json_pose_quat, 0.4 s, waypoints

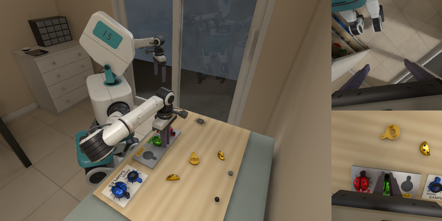R 205 -402 46, 1 0 -100, -84 -55 0, 16. L 439 201 88, 0 0 -100, 0 100 0, 128. Base. Camera -49 -956 672, 34 74 -58, 91 -42 -1
{"right": {"position": [0.205, -0.402, 0.046], "rotation": [0.001, -0.880, 0.475, -0.003], "gripper": 0.016}, "left": {"position": [0.439, 0.201, 0.088], "rotation": [0.000, 0.000, 1.000, -0.001], "gripper": 0.128}, "base": [0.000, 0.000, 0.000]}

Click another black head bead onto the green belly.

{"right": {"position": [0.205, -0.402, 0.049], "rotation": [0.000, -0.880, 0.475, -0.001], "gripper": 0.000}, "left": {"position": [0.440, 0.201, 0.089], "rotation": [0.000, 0.000, 1.000, 0.000]}}
